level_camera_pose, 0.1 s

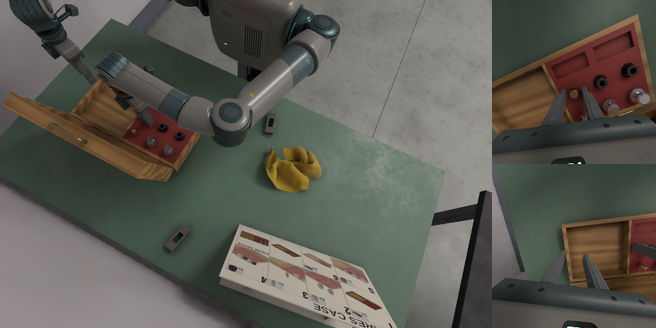R -515 772 590, 0 100 0, 74 0 -67, 44. L -323 847 468, 0 100 0, 74 0 -67, 39. Base. Camera 900, 4 94 33, 100 -4 0
R371693398500600500574500433044 L419712367500600500574500433039 B500500500

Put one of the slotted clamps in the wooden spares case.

L419710367500600500574500433039
